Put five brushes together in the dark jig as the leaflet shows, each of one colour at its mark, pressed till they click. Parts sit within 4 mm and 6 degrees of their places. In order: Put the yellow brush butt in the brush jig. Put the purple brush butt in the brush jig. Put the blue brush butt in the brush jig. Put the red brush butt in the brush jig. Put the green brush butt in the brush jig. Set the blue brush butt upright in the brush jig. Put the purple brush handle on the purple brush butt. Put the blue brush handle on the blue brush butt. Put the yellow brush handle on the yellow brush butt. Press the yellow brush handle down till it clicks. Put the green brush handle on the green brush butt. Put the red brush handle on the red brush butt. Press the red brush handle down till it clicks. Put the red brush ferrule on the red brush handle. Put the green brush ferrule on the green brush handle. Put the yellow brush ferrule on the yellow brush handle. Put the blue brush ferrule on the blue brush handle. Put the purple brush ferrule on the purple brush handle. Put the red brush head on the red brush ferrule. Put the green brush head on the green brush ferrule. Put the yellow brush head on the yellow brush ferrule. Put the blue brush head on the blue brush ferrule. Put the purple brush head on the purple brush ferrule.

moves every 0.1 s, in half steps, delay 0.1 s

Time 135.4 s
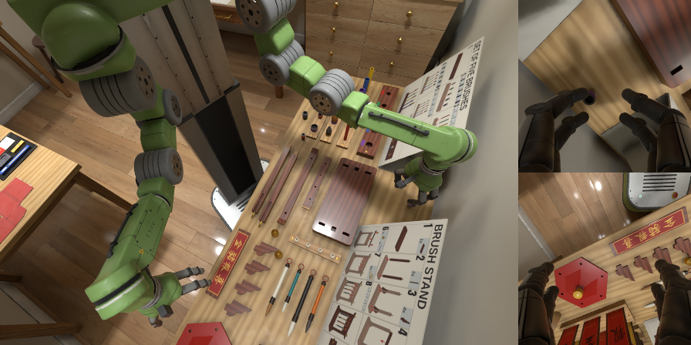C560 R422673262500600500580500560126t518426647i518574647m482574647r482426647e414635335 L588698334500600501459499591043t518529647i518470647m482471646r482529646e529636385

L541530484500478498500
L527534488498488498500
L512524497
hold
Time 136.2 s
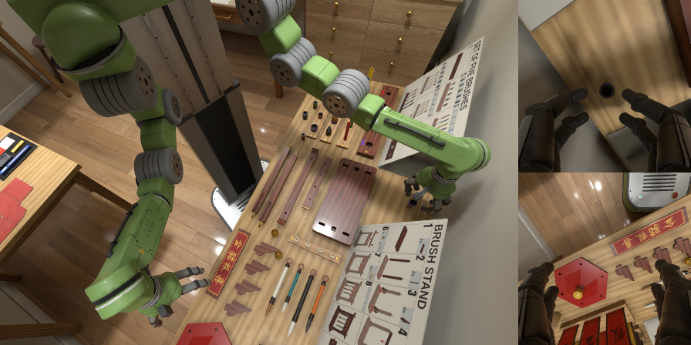C560 R421673262500600500580500560126t518426647i518574647m482574647r482426647e414634335 L596705331500600500447500585043t518529647i518470647m482471646r482529646e537634380

L505528510
L503530510
L500524506
L498514504
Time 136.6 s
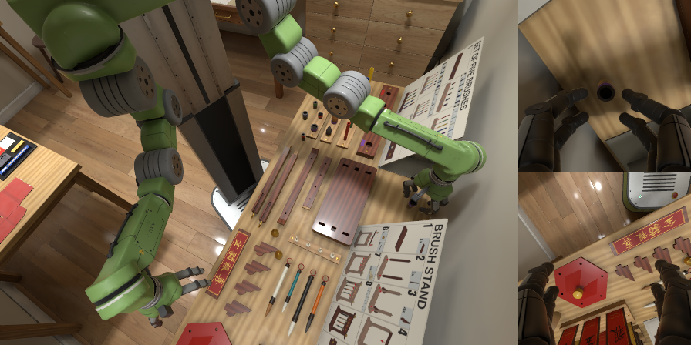C560 R422673262500600500580500560126t518426647i518574647m482574647r482426647e414634335 L597711332500600500447500585043t518529647i518470647m482471646r482529646e538635380

hold
hold
hold
L498498502502500500500t500497500i500503500m500503500r500498500
L498500502t500491500i500509500m500508500r500492500
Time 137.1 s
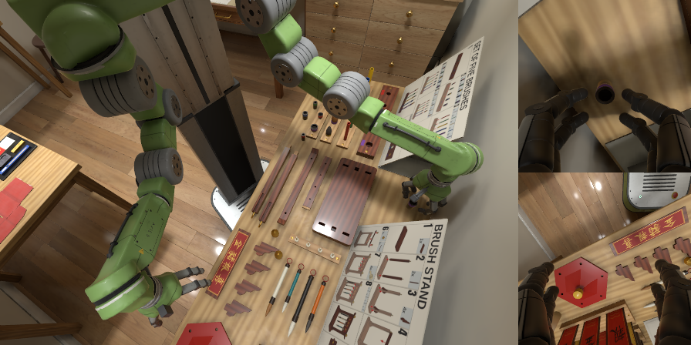C560 R421673262500600500580500560126t518426647i518574647m482574647r482426647e414634335 L597712332500600500447500585043t518529647i518470647m482471646r482529646e538636380

L498500500t500488500i500512500m500512500r500489500
Lt500488500i500512500m500512500r500489500
Lt500489500i500512500m500512500r500489500
Lt500497500i500502500m500505500r500496500
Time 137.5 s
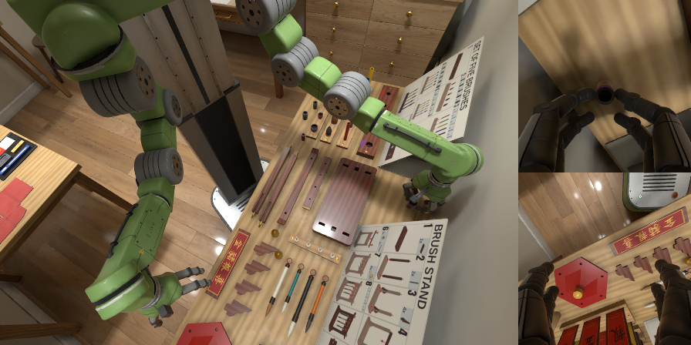C560 R422673262500600500580500560126t518426647i518574647m482574647r482426647e414634335 L597712332500600501447499585022t518518647i518480647m482480647r482520646e538635380

Lt500501499i500500499m500505500r500496500
Lt500495498i500506497m500502499
L498498502t500491497i500512496m500507497r500494497
L498494502t500487496i500516495m500510495r500490496
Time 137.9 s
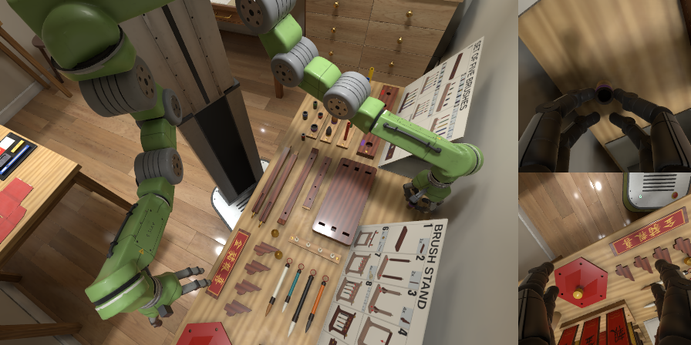C560 R421673262500600500580500560126t518426647i518574647m482574647r482426647e414634335 L597712332500600501447499585021t518518647i518481647m482487647r482514646e538635380

L498482502t500488496i500518494m500511495r500489495
L496468502
L490448505500502500500m500505498r500495498
L480436507500506500500
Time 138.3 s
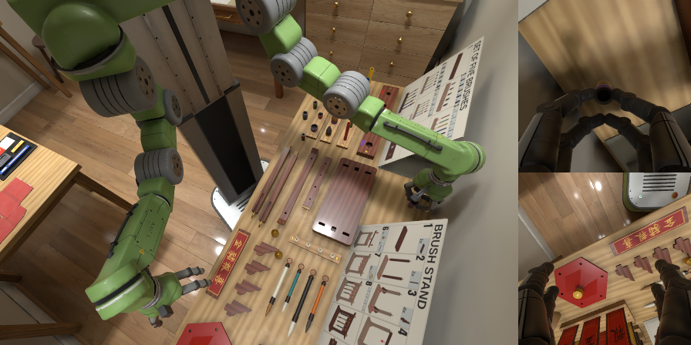C560 R422673262500600500580500560126t518426647i518574647m482574647r482426647e414634335 L597709332500600501447500585018t518515647i518482647m482494643r482507643e537635380

L465438512500514500500
L451452517500522500500
L441466517502530502500e457516522
L437476517502534502500
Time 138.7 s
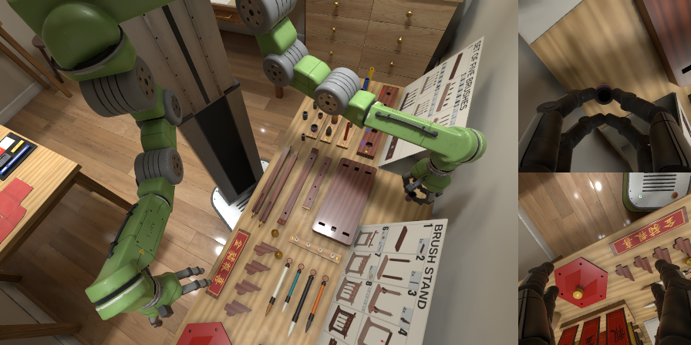C560 R422673262500600500580500560126t518426647i518574647m482574647r482426647e414634335 L590697334501600500455500589018t518516647i518482647m482494643r482507643e531635384

L435484516502538502500
L433486512500538502500
L432488508500538502500
L432490504500538502500
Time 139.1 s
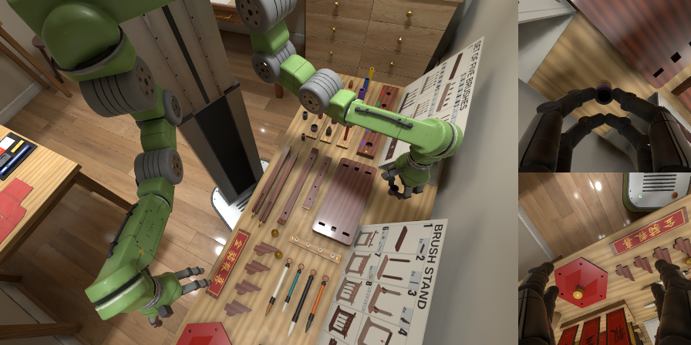C560 R421673262500600500580500560126t518426647i518574647m482574647r482426647e414634335 L579694336501600500476500597018t518516647i518482647m482494643r482507643e521639390

L430490498502538502500
L429492490502538502500
L431492480502538502500
L430494470500538502500
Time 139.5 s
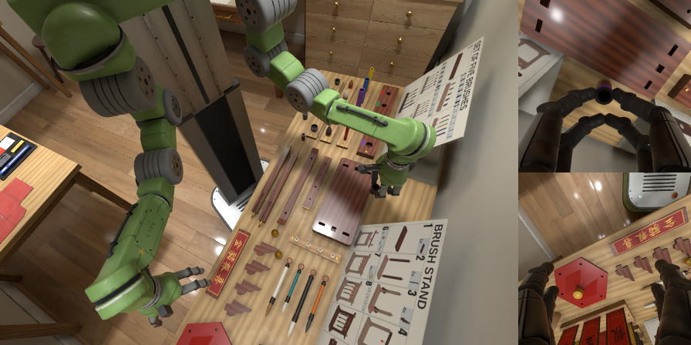C560 R421673262500600500580500560126t518426647i518574647m482574647r482426647e414634335 L563691336501600500506500600018t518516647i518482647m482494643r482507643e512640393

L432494460500538502500
L435496451500538502500
L437496443500538500500
L438498437500536500500
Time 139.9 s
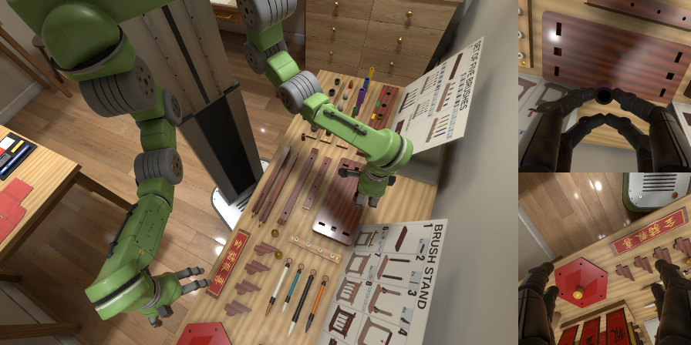C560 R421673262500600500580500560126t518426647i518574647m482574647r482426647e414635335 L550690328501600501532499595018t518516647i518482647m482494643r482507643e508640391

L440498431500536502500
L442498427498536502500
L444496423498538500500
L446498421498538500500
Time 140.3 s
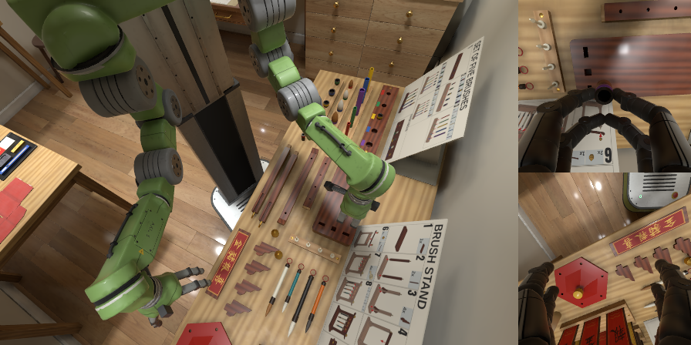C560 R421673262500600500580500560126t518426647i518574647m482574647r482426647e414635335 L537690313501600501556499583018t518516647i518482647m482494643r482507643e506639383

L448498421498536500500
L454498426498532500500
L463496440498526500500
L474496455498520500500
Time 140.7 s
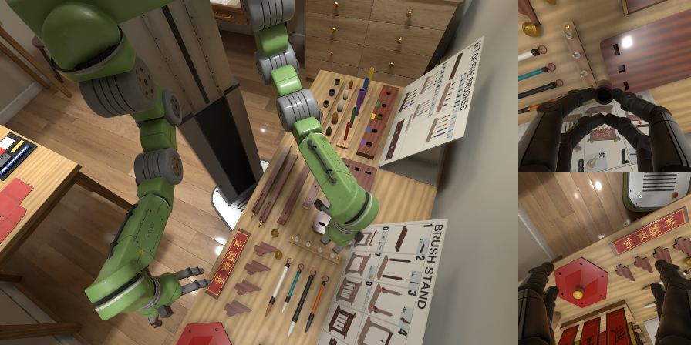C560 R421673262500600500580500560126t518426647i518574647m482574647r482426647e414635335 L527690297501600501575499566018t518516647i518482647m482494643r482507643e504635370

L487498479498512500500
hold
hold
Le504510496
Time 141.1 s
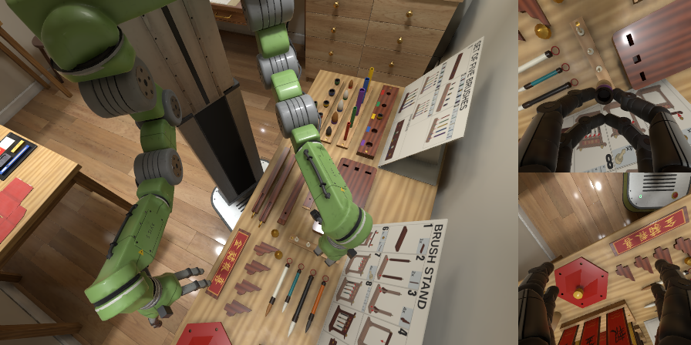C560 R421673262500600500580500560126t518426647i518574647m482574647r482426647e414635335 L523690290501600500581499558018t518516647i518482647m482494643r482507643e504634365

L500500502
hold
hold
hold
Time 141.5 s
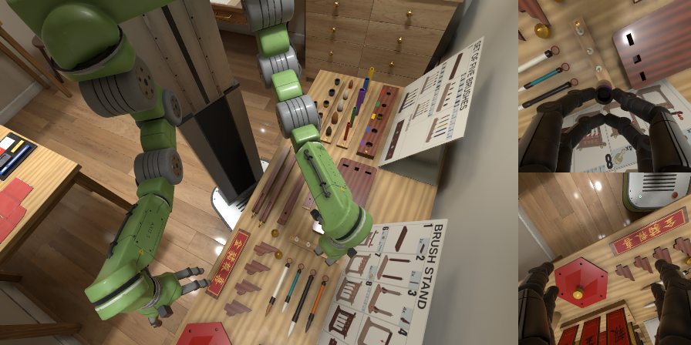C560 R421673262500600500580500560126t518426647i518574647m482574647r482426647e414635335 L523690290501600500581499558018t518516647i518482647m482494643r482507643e504634365

hold
L502498506
hold
L502498504
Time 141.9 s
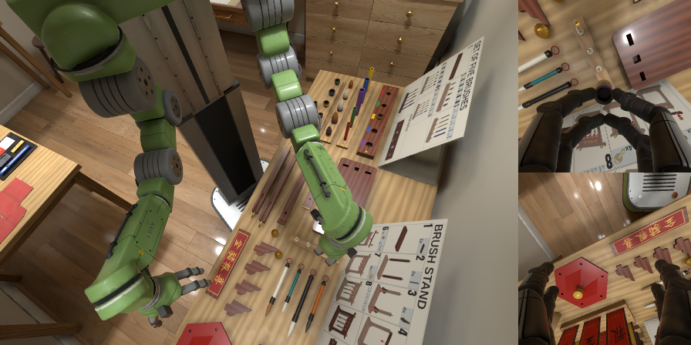C560 R421673262500600500580500560126t518426647i518574647m482574647r482426647e414635335 L523690291501600500581499558018t518516647i518482647m482494643r482507643e504634365

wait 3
B500500502
B500501510
B499503521
B498505533
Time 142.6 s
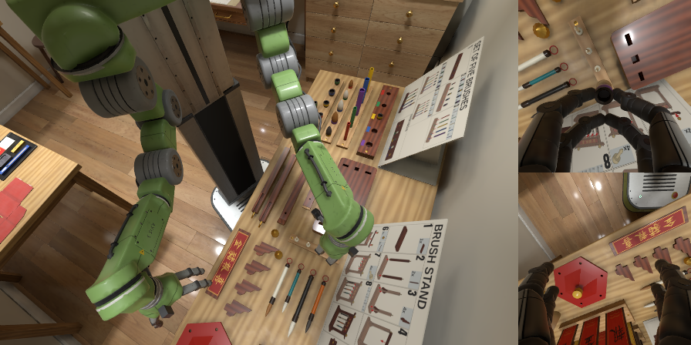C560 R423673262500600500579500561126t518426647i518574647m482574647r482426647e415635335 L524690291501600500581499559018t518516647i518482647m482494643r482507643e504634366

B497507543
B496508553
B496509561
B495510569
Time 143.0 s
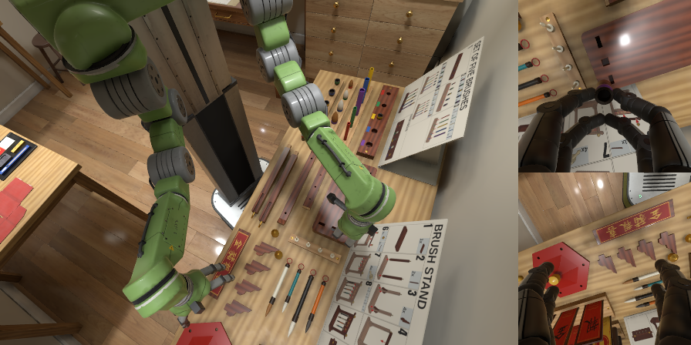C560 R441673263500600500572500570126t518426647i518574647m482574647r482426647e425634335 L539690305501600500573499568018t518516647i518482647m482494643r482507643e510634377

B495511575
B494511580
B494511582
B494512583
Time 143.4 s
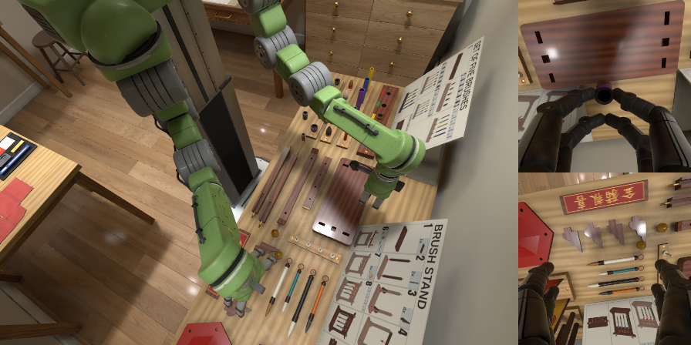C560 R472673271500600500555500583126t518426647i518574647m482574647r482426647e441634338 L559690332501600500557499582018t518516647i518482647m482494643r482507643e516634396

B495512583
B495512581
B495511577
B495510571
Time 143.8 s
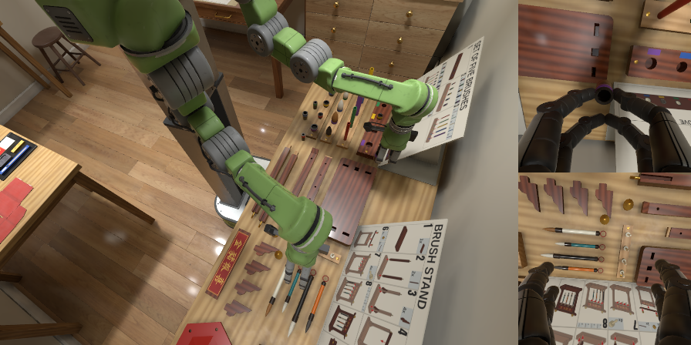C560 R505673288500600500534500594126t518426647i518574647m482574647r482426647e459634345 L575690367501600500536499593018t518516647i518482647m482494643r482507643e518634419

B495509564
B496508556
B497507547
B498505537
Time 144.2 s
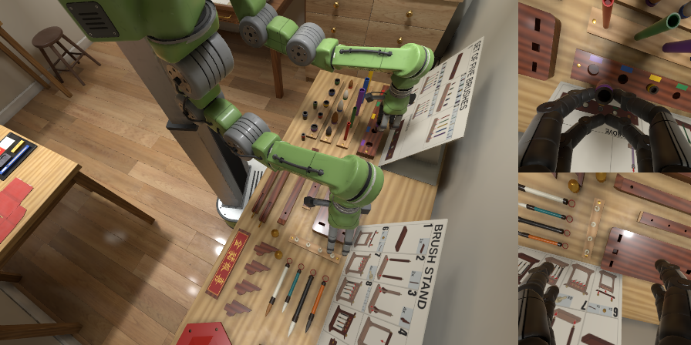C560 R528673306500600500516500599126t518426647i518574647m482574647r482426647e472634354 L581690397501600501518499598018t518516647i518482647m482494643r482507643e516634438

B498504525
B499502514
hold
hold
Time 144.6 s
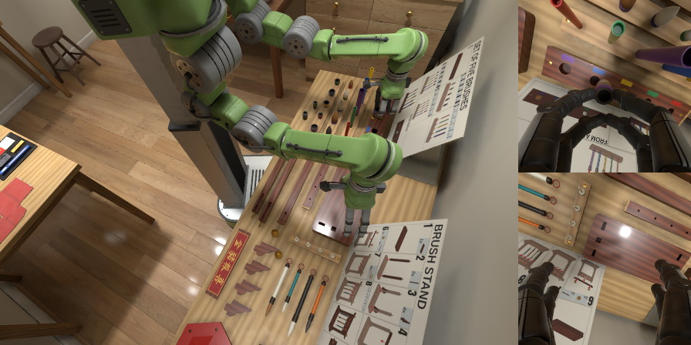C560 R536673315500600500508500600126t518426647i518574647m482574647r482426647e477635358 L583690411501600501510499599018t518516647i518482647m482494643r482507643e514634446

hold
hold
hold
hold
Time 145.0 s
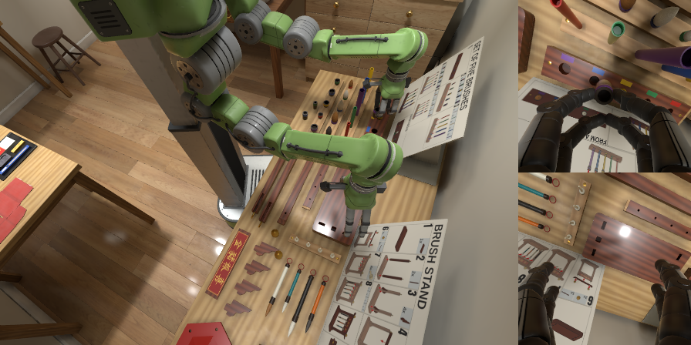C560 R536673315500600500508500600126t518426647i518574647m482574647r482426647e477635358 L582690410501600501510499599018t518516647i518482647m482494643r482507643e514634445

L491508480500508500500
L486520459500518500500
L481528443500528500500
L481528439498534500500t500488495
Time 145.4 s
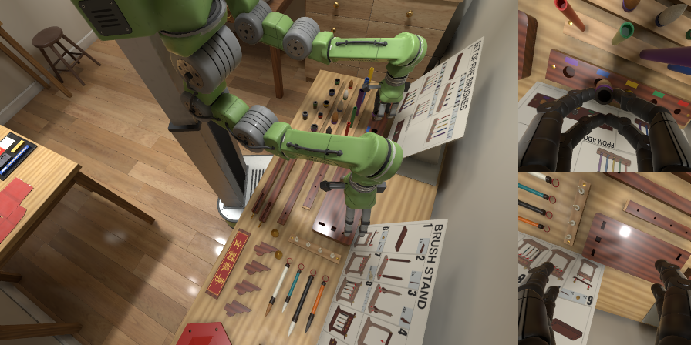C560 R536673315500600500508500600126t518426647i518574647m482574647r482426647e477635358 L581692406501600501516499599018t518516647i518482647m482494643r482507643e514635443

L479528439498534500500
L479526445498532500500
L481524451498526500500
L484518461498518500500
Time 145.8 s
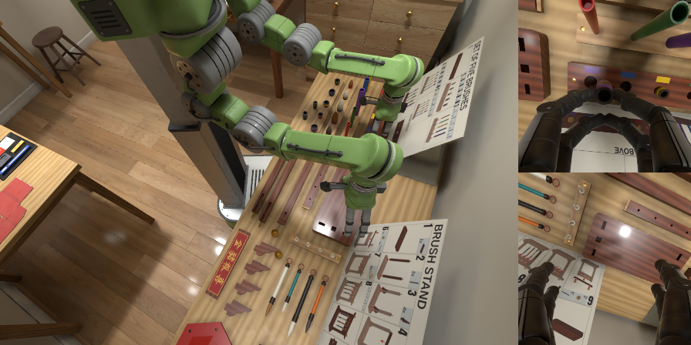C560 R536673315500600500508500600126t518426647i518574647m482574647r482426647e477635358 L578698395500600501536499593018t518515647i518482647m482494643r482507643e514636437

L491510478498510500500
L496502492
hold
hold
